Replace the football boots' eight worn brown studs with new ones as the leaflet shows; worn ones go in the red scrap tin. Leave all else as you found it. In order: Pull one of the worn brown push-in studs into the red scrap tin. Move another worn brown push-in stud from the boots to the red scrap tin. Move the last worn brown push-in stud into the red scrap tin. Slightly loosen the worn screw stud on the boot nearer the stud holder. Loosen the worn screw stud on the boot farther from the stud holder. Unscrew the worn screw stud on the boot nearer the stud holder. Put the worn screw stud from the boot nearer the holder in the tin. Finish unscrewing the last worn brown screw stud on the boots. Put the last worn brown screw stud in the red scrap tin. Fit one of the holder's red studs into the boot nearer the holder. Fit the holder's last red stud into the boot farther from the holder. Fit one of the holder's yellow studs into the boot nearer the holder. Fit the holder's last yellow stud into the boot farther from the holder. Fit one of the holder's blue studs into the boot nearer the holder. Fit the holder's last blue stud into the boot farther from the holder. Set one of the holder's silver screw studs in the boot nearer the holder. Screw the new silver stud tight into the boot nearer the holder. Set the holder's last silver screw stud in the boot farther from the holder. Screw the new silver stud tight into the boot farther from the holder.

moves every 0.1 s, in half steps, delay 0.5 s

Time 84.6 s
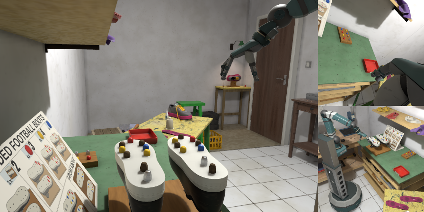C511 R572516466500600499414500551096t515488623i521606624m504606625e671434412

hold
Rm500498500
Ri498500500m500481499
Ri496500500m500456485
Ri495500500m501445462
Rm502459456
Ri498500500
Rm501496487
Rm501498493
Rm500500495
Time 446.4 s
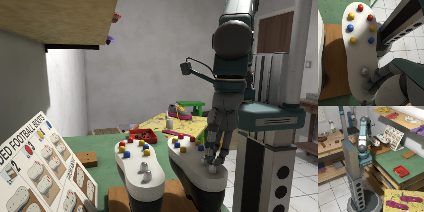C511 R526550364463580452549561563020t515528625i523561624m506564624e563457446

R496510501500624500500i501512503
R495512503500624500500i501513503m501505503
R497512503500626500500i502514503m501506503
R497512503501626498500
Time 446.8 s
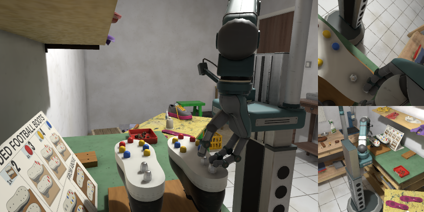C511 R525550365440580494579560508019t515528625i523560624m506563624e563461442

R498512506501626498500i502515503
R499514504501626498500i502516502m501506502
R501514504503628499500
R501514504503628499500i502517502
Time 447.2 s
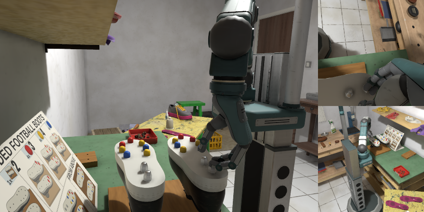C511 R525550367456580541557560444020t515528625i523561624m506564625e560466439

R503514503503626499500
R503514503501624498500i502517503m501506503
R503516503501624498500
R504516501503622499500i502518503
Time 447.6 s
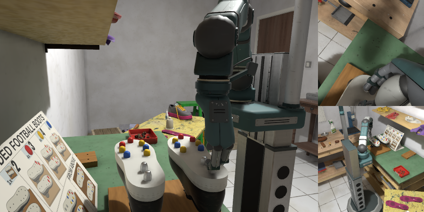C511 R526550368505580559493559420021t515528625i523562625m506565625e557468438

R504516499503622499500m501505502
R504516499503620499500
R504516499503620499500i502518502
R503518499503618499500i502518502
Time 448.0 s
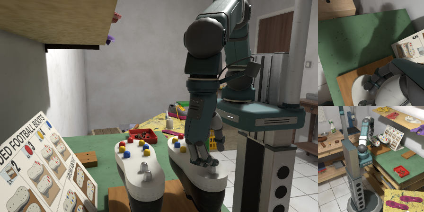C511 R528550367549580533434559454022t515528625i523564625m506566625e556465442

R503518499503618499500
R503516499503616499500i502519502
R503516497503616499500
R503516497503616499500
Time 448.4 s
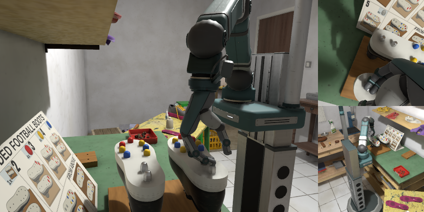C511 R529549366558580485422560519023t515528625i524564625m506566626e558460446

R501516498503616499500i502520503
R501510498503590499500
R501498498503548499500m501504502
R500494500i502520502m500502501
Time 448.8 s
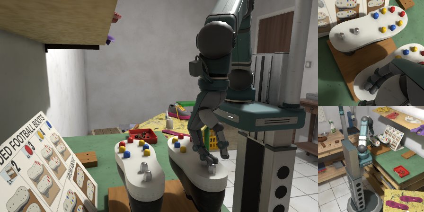C511 R528549364529579447461561569023t515528625i524564625m507566626e560456448

R501498504500504500500i502517501
R501502504500502500500m499497498
Ri500496499m500496498
Ri498485499
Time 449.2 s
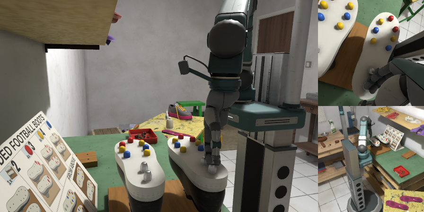C511 R526549363489579440514561578025t515528625i524566626m507569627e562456447

R500500500i498485498
Ri499490499
R500500500500476500500i499493499
R501500498500434500500i499495499
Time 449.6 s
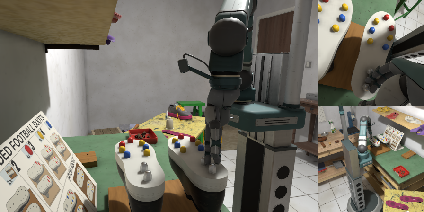C511 R526548364487580441516560578034t515528625i526583628m507568626e563456448

R499500502500402500500i500499499
R499500502500390500500
R499500502500386500500i500501500
R500500500500386500500
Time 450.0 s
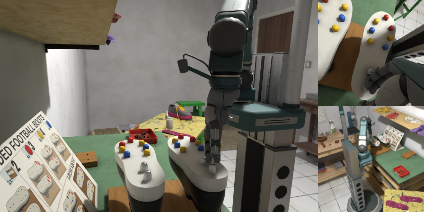C511 R526548364488580441516560578025t515527625i524568626m507566625e563456448

R500500500500384500500
R500500500500384500500
R499500502500384500500
R500500500498384499500
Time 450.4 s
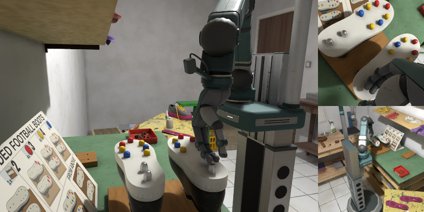C511 R528548364528580447463560571023t515528625i524565625m507566625e561456448

R500500500498382499500
R500500500500380500500
R500500500500378500500
R500500500500378500500
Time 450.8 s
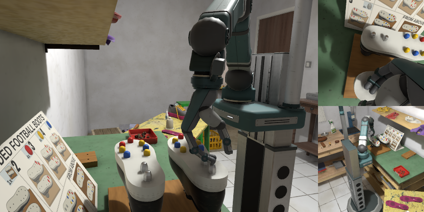C511 R529548365558580485423560520024t515528625i524566625m507566625e558459447

R500500500500378500500
R499500502500378500500
R500500500500376500500
R500500500500376500500
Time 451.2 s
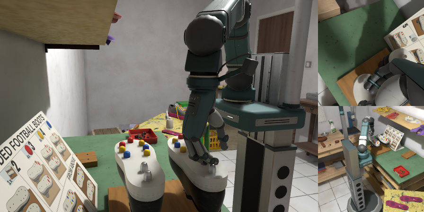C511 R529548367550580534434560456024t515528625i524566625m507566625e556463443

R500500500500376500500
R499500502500376500500
R501500503500378500500
R500498500500378500500
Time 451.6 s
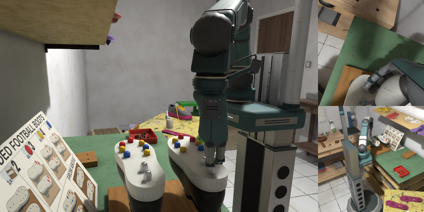C511 R527548368506580560492560421024t515528625i524566625m507566625e557467439

R500500500500378500500
R500500500500378500500
R501500503500380500500
R500498500500382500500
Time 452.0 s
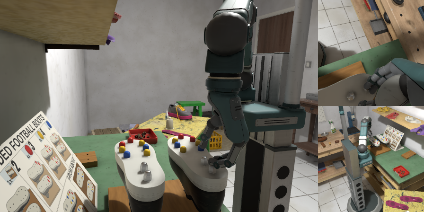C511 R525548367457580542556560443024t515528625i524566625m507566625e559467439

R500500500500382500500
R500500500500384500500
R500506500500410500500
R500518500500454500500
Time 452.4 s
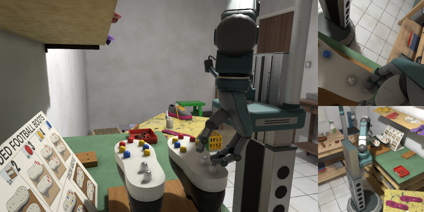C511 R524548366440580495579560507024t515528625i524566625m507566625e562462441

R500522500500508500500
R498516499500560500500
R497512497501594498500i501505502m500502501
R497510495501606498500i501507502m500503502
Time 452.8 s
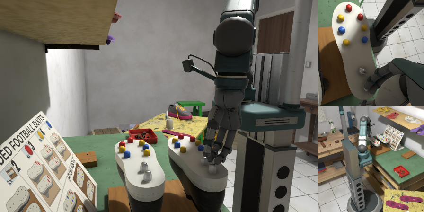C511 R525548364463580452549561563024t515528625i524566625m507566625e563458446

R497510497500610500500i501509502m500504502
R496510499500610500500i502510502m500505502
R496510499500610500500i502511503
R496510501500612500500i502512503m500506503
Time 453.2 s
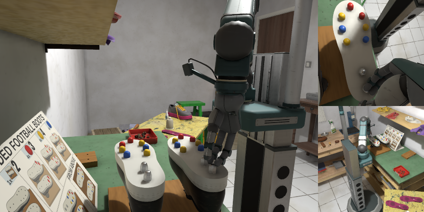C511 R525550365456580458558561555019t515528625i523560624m507563624e563458445

R495510503500612500500i502513503m500506503
R497512503500614500500i502513503m500506503
R497512503501614498500i503514503m500506503
R498512506503614499500i503515503
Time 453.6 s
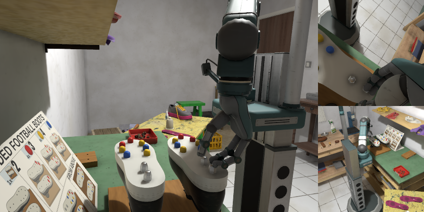C511 R525550366440580500580560499019t515528625i523560624m506563624e563462441

R498512506503614499500i503516503
R501512504501616498500i503517503m501503500
R503512505500616500500i503518503m501501500
R503512503501614498500i504519503
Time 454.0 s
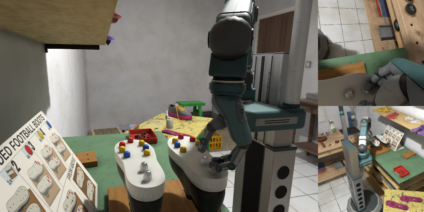C511 R525550367458580542556560442021t515528625i523561624m506565625e560466439

R506512502503614499500i504520503m501498499
R506512502503614499500i504521503m500497499
R506512502501612498500i505522503m500497499
R506512500500610500500i505523503m500496499
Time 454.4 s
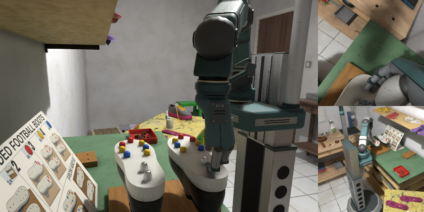C511 R526550368502580559497559420023t515528625i523561624m506570627e557468438

R505506497501588498500
R504494495503548499500i505524503
R502484494493502502500i505523502
R499478496479468512500i504520501
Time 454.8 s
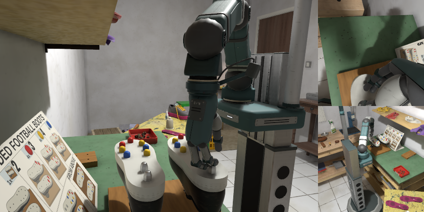C511 R528550368544580540441560446023t515528625i523561624m507569626e556466441

R500474500468448521500i499497499
R503478503464442527500i496484499
R502486501467442532500i496483499
R500492500468444536500i498489499
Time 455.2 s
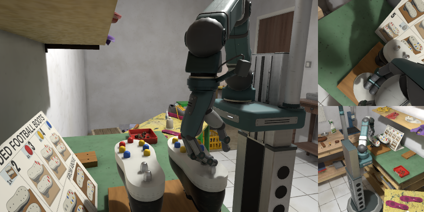C511 R529548367558580515423560479026t515528625i525571627m507566625e557462444

R499494502472448537500
R499496502476454537500
R500498500482464532500
R501500498486474525500
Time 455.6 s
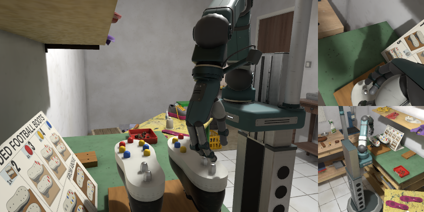C511 R528545367539591514429539441027t515528625i525573627m507566625e561453452

R500500500491484516500
R500500500496492507500
hold
R501500498500500500500
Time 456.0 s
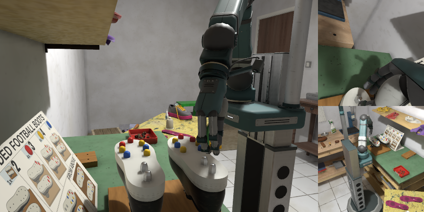C511 R527544366510599505450509414024t515527625i524566626m507566625e565447460

hold
hold
hold
Rt500496501i500506501m499496498
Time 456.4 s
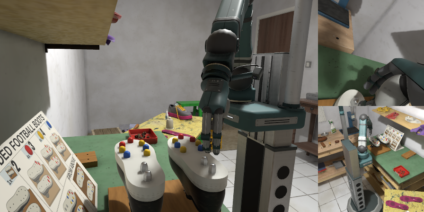C511 R527544366500600500458500409024t515527625i524566626m507566625e567445462

Rt500484502i498519502m498484486
Rt500471501i497531501m499477466
Rt500466498i494532497m501483456
Rt500475496i494521495m501493469
Ri495509497m501499486
Rm500500495
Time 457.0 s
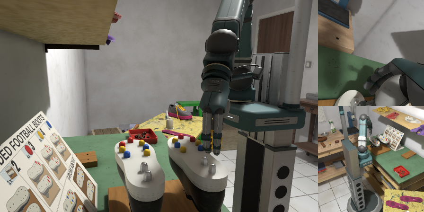C511 R527544366500600500458500409024t515527625i524566626m507566625e567445462

Rm500501496
Ri499502499
Rm500501498
hold
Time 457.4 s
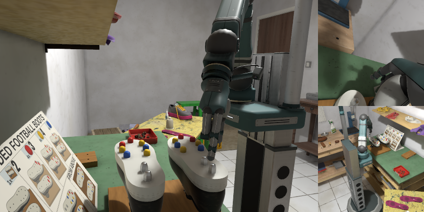C511 R527544366500600500458500409064t515493624i518601626m506542581e567445462

Rt500508501i500495501
R500502500499498502500t500516501i500487501
R498504499501494504500t500516497
R498504499503492505500t500514491i500493498
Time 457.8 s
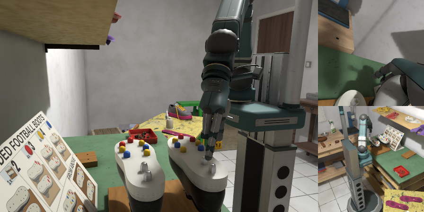C511 R527544366500600500458500409071t515488623i516605624m506543575e567445462

R500504500502490507500t501513483i500493489
R499504502501488509500t501510486i501489482
R499506502503486511500t501512491i501490484
R500506500503486511500t501511497i501490492
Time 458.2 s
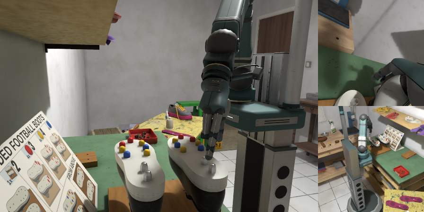C511 R527544366500600500459500409060t515496624i515597626m506543574e567445462

R500508500503486509500t501511499i501490498
R500506500503486509500t500502500i501490500
R500506500503486511500i501495500
R500506500503486511500i500497500
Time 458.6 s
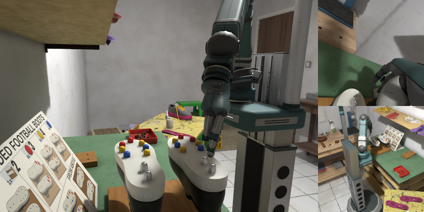C511 R526545366495600501465499406034t516514610i516582616m506543574e566445462

R500508500503486511500t500501500
R500506500503488509500t500504500
R499506502502490507500t500501499i500498499
R499504502502492507500t500505498i501493498m500500498
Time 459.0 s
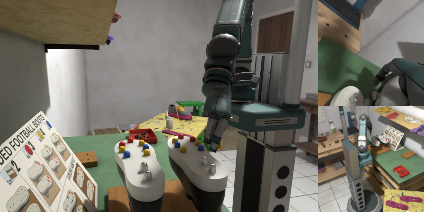C511 R526546366487599502475499403016t517526607i517569608m506543574e566446461

R500504500501494504500t500501499i500498499m500501500
Rt501506498i501495498m500500498
R500500500t500500501i499503501m500500501
hold
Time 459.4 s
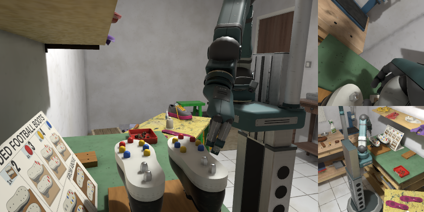C511 R525548366479598503485500401015t517525607i517567608m506543574e566446460

Rt500498501
R500502500
R500514500
R503530499500498500500
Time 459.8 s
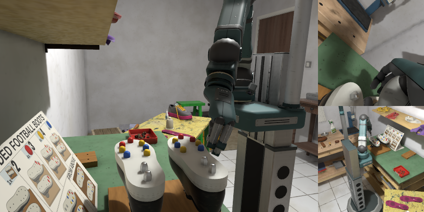C511 R525549366476597502489500401010t517528605i518563606m506544573e566446460

R503540499
R500540500
R499534502500500500500
R499526502
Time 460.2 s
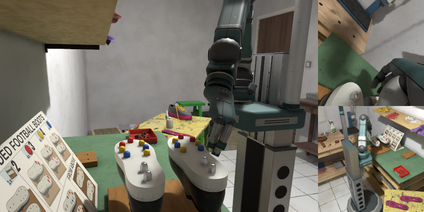C511 R525549366476597502489500401012t517528606i517566608m506543574e566446460

R500518500
hold
R500500500
hold
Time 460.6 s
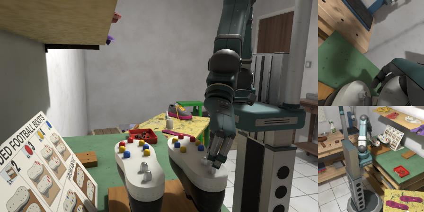C511 R526556366476597503490500401012t517528606i517566608m506543574e565449457

Rt500504500i501495500
Rt500505500
Ri501495500
Ri500495500
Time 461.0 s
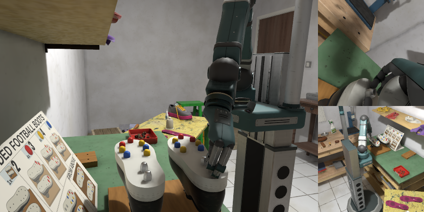C511 R525560366476597503490500401012t518528606i517566608m506543574e564450455

Rt499502500i500495500
Rt499500499i500497499
Rt501510494i503489493m500500498
Rt502519488i504481486m500500497
Rt502521487i504479484m500500497
